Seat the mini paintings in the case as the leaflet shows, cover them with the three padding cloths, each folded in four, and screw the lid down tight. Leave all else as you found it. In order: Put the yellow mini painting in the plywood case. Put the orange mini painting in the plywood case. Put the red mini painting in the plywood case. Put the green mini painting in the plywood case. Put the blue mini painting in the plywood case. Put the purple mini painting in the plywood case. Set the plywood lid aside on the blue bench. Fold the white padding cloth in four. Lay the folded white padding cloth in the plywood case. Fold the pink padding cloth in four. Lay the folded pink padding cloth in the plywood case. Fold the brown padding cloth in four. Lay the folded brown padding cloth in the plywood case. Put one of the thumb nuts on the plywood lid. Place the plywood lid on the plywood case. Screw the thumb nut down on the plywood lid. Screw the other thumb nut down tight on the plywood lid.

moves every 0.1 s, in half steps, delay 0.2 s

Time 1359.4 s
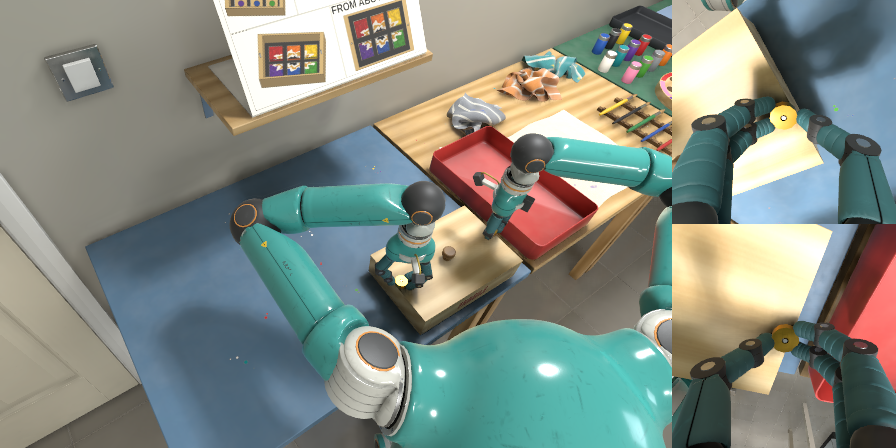C551 R596691407501600503560497580016t500483645i512517646m488514646e667641394 L539691374500600500400500497020t500520645i512483647m488484646e469656380

Lt500503500i500495500
Lm500497501
hold
hold
L502500501
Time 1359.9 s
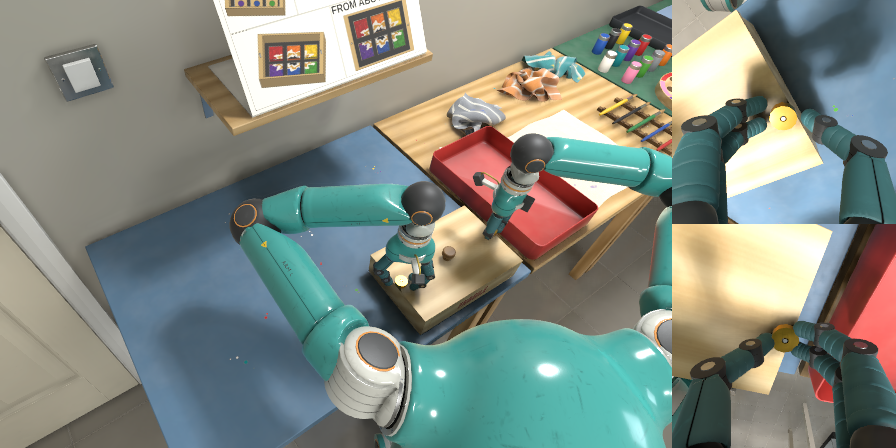C551 R596691407501600503560497580016t500483645i512517646m488514646e667641394 L539691374500600500400500498033t500525645i512476647m488475647e469656380

L503500499500482500500
L501500498500450500500e493484495
L500500500500426500500
L499500502500420500500
R502506501 L499500502500420500500
L500500500500418500500e496476492
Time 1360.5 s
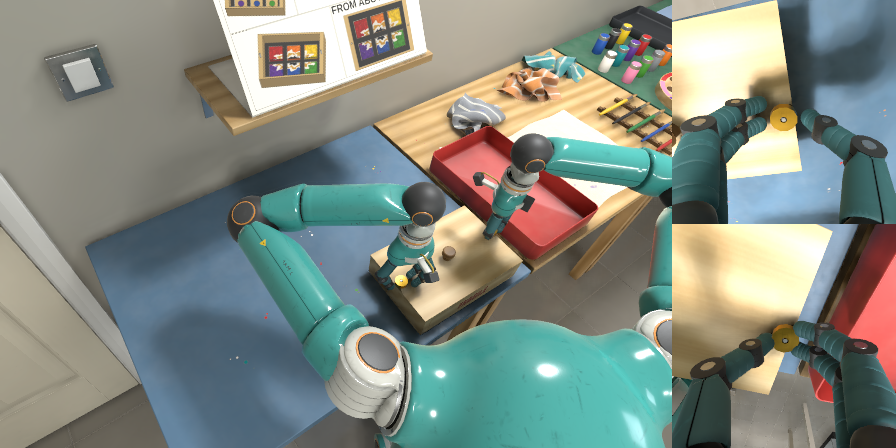C551 R596691407501600503560497580016t500483645i512517646m488514646e667642394 L540691373500600500409500458033t500525645i512476647m488475647e468654379

R502508501 L500500500499418502500
L500500500500420500500
L500500500500420500500
L500500500500420500500
L501500503500420500500e498480493
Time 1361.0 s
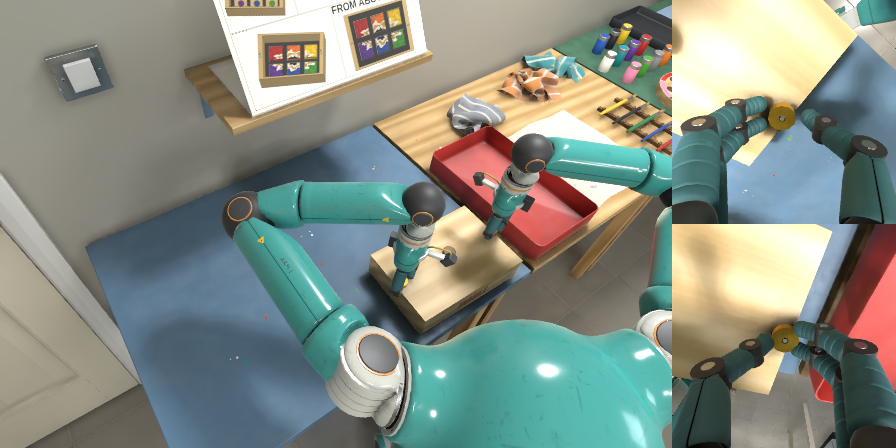C551 R596691407501600503560497580016t500483645i512517646m488514646e667642394 L539691373500600500465500406033t500525645i512476647m488475647e467649377

L501500503499420502500
L500500500500418500500
L500500500500418500500
L499500502501420503500e498480495
L502500501499420502500
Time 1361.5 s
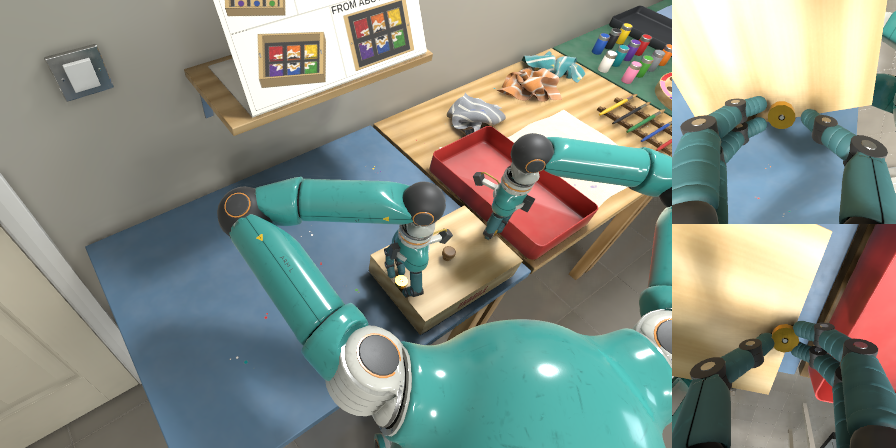C551 R596691407501600503560497580016t500483645i512517646m488514646e667642394 L540691373500600500540500409033t500525645i512476647m488475647e466645376

L500500500500438500500
L499500502500470500500
hold
hold
hold
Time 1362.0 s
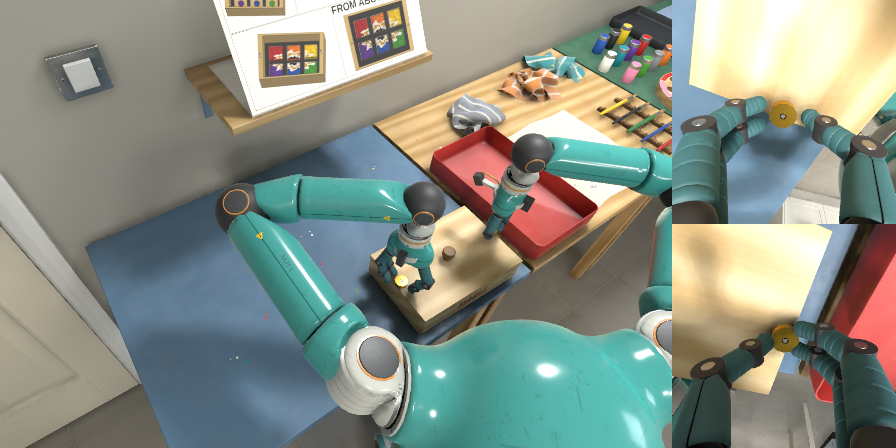C551 R596691407501600503560497580016t500483645i512517646m488514646e667642394 L540691374500600500580500441033t500525645i512476647m488475647e466641375

Lt500496500i500505500m500505500
L501502503
Lt500496500i500505500m500506500
Lt500496500i500505500m500506500
Lt500496500i500505500m500506500
Lt500496500i500505500m500506500
Lt500501500i500501500m500506500
